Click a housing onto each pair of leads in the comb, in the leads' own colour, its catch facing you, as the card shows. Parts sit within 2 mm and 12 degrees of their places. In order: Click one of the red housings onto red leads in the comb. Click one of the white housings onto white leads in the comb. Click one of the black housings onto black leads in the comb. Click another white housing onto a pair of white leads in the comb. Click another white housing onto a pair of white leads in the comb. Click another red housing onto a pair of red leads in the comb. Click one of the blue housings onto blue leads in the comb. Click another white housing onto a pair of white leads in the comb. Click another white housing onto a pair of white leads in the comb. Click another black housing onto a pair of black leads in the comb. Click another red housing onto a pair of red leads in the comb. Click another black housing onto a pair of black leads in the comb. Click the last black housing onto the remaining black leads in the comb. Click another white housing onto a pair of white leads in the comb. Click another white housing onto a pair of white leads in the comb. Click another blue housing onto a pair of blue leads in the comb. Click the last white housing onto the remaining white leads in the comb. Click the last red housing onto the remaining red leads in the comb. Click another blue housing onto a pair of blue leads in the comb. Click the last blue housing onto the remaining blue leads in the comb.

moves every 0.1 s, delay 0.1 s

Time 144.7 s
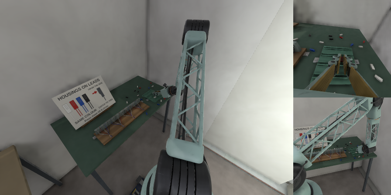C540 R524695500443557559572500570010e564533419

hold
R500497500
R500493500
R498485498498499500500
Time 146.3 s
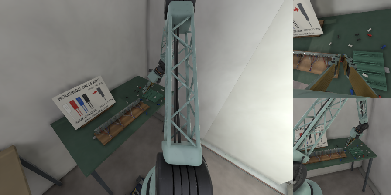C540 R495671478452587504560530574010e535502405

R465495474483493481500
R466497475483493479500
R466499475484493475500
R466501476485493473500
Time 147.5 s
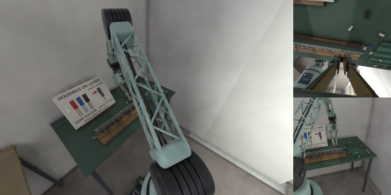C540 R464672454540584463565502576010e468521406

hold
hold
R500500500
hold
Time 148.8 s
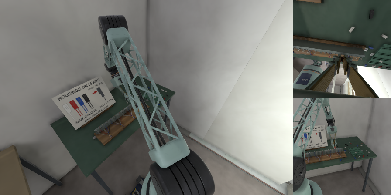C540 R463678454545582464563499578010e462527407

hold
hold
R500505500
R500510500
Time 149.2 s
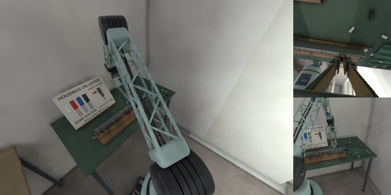C540 R463678454545582465563499578010e462527407

R500514500
R500513500
R500511500
hold
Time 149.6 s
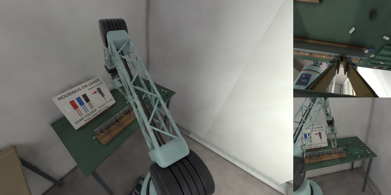C540 R463681454546581464563499578010e461531409

hold
R500502499
R500499500
R500498500
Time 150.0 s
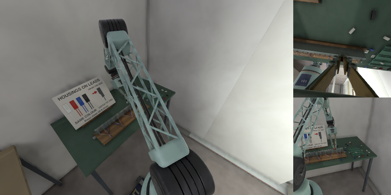C540 R463681454546581464563499578010e461531408

hold
hold
R500498500500500499510
R500498500500500500504
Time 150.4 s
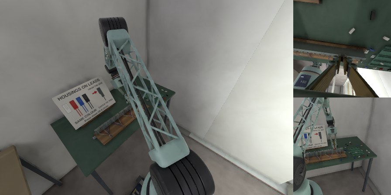C540 R463681454545582464563499578010e462529408

R500499500500500500500
hold
R500499500
R500495500
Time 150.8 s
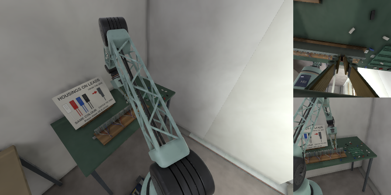C540 R463681454545582465563499578014e462529408

R500491500
R500489500
R501486503500499502500
R502484508501498507500
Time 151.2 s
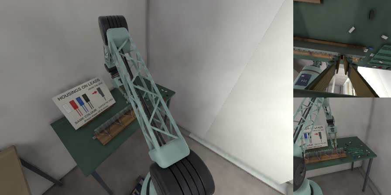C540 R463678454545582465563499578014e462527407

R504484514502496514503
R506487519502494520500
R508492524502491524500
R510496528503489527500
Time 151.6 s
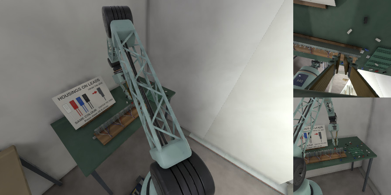C540 R464672459533589469558507581017e471517405

R510499530503487527500
R511501533504485526500
R511505536505484526500
R513507536505483526500
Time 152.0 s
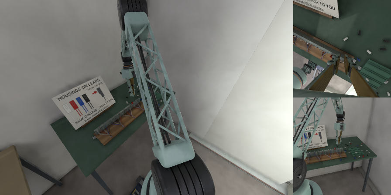C540 R468671471506597475536521591017e488511407

R513510536503483525500
R512513535502482525500
R511515532501483525500
R512515529500484526500
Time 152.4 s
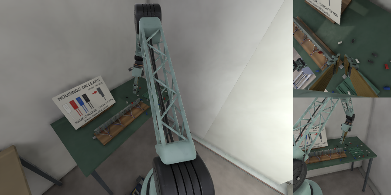C540 R473674485480595476504526597017e504519415

R511516526500484526500
R510518523500484527500
R508518519500486526500
R508518516500487525500
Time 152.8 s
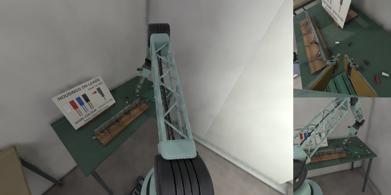C540 R477680496457584467472523593017e518541428

R507517512500488524500
R506516508501489522500
R505515505501491519500
R503511502501493516500
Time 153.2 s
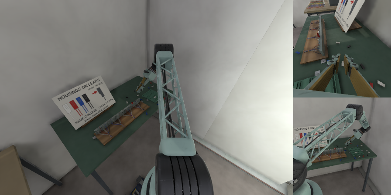C540 R480686501441568457450511586017e528568436

R502510501500495512500
R501508500500497508500
R500505500500499505500
R500502500
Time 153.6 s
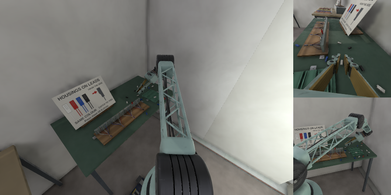C540 R481690502435559452441501581017e532584438

hold
hold
hold
R500507500
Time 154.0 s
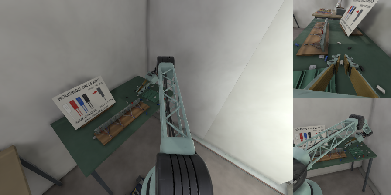C540 R481690502434557452441500581017e533586439

R499512500
R499515500
R500511500
R500508500
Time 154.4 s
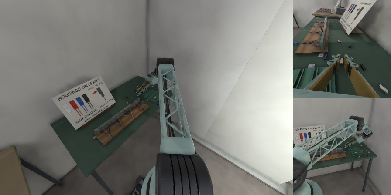C540 R481694502434557452441500581017e533589439

R500506500
R500504500
R500502500500500500483
hold
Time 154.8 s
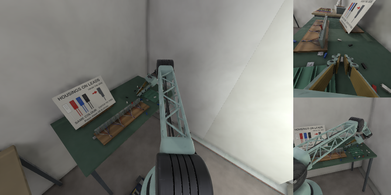C540 R481697502434557452441500581017e533591439

hold
hold
hold
hold
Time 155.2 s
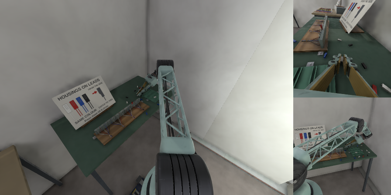C540 R481697502433557452441500581010e533592439

hold
R500497500
R500494500500501499500
R500489500500502497500
R499487499499504493500
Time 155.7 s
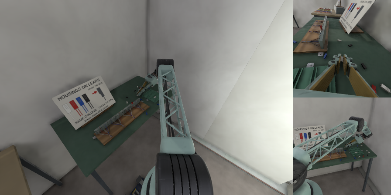C540 R481696502433557453442500582010e533590439

R498485498499507488500
R497485497499509482500
R496484496500511478500
R496483494501512475500
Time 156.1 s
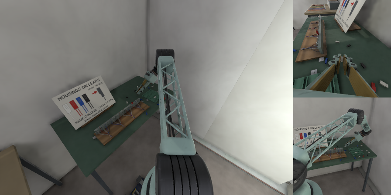C540 R480690501438567458453511588010e530573437

R496481491502513474500
R495479489502514473500
R495479486502514473500
R495479484502515473500
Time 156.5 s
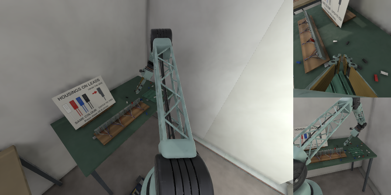C540 R478683497456585471478522595010e521544429

R495480481501516473500
R495480478500517474500
R495481476499517475500
R496483473497518475500
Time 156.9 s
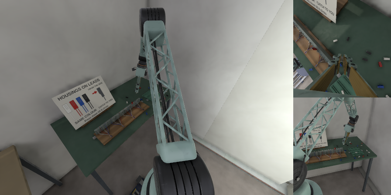C540 R476675489481596480510523597010e508521417

R496486473496517475500
R496489473494516474500
R497493474493515474500
R497497475493515473500
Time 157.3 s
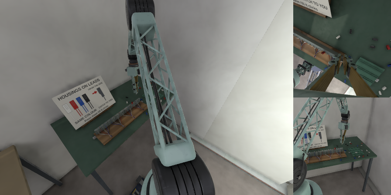C540 R475669478507597477541518590010e494512409

R498501479494512474500
R498503482494510476500
R499506487495507480500
R499509490497506483500
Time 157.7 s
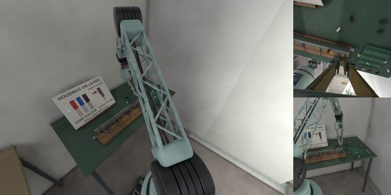C540 R474669469532589467560507580010e480519409

R499509494498504488500
R499508497498502492500
hold
hold
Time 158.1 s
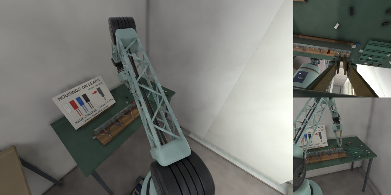C540 R474672467544582463564500577010e472529412

hold
hold
R500504500
R501508500
